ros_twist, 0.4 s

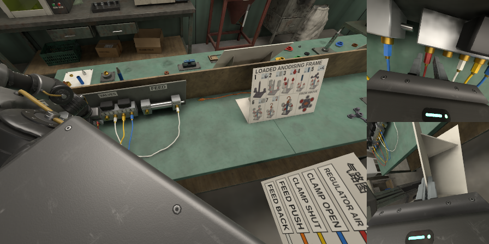R 330 -375 320, 6 62 -79, 53 -69 -50, 3. L 259 672 63, 17 16 -97, 70 -71 0, 28. Base. Head 33 55. Camera 111 39 739, 48 31 -82, 54 -84 0

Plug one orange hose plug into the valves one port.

right_twist: {linear: {x: 0.000, y: 0.000, z: 0.000}, angular: {x: 0.00, y: 0.00, z: 0.00}}
right_gripper: {position: 0.000}
left_twist: {linear: {x: -0.014, y: -0.028, z: 0.076}, angular: {x: 0.00, y: 0.00, z: 0.08}}
left_gripper: {position: 0.028}
cmd_vel: {linear: {x: 0.000, y: 0.000}, angular: {z: 0.000}}
head: {pan: 0.00, tilt: 0.00}
